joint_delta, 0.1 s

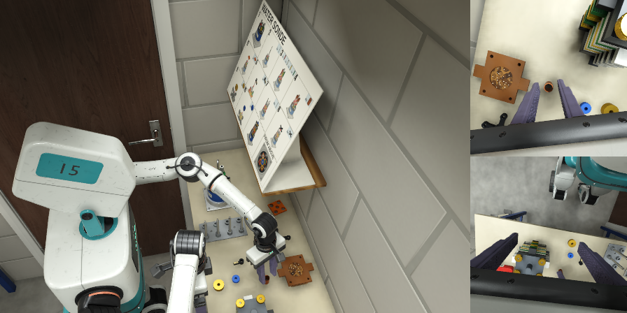R joints 139 52 -100 124 -49 97 -108, 295 -195 262, 0 0 -100, 0 100 0, 128. L joints 101 -8 -113 53 -64 68 -12, 544 -99 54, 6 -16 -99, -92 -38 1, 38. Torso joints 341. Base. Camera 280 -642 1254, 18 67 -72, 97 -25 1

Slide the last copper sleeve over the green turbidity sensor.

L501503499505499498501500
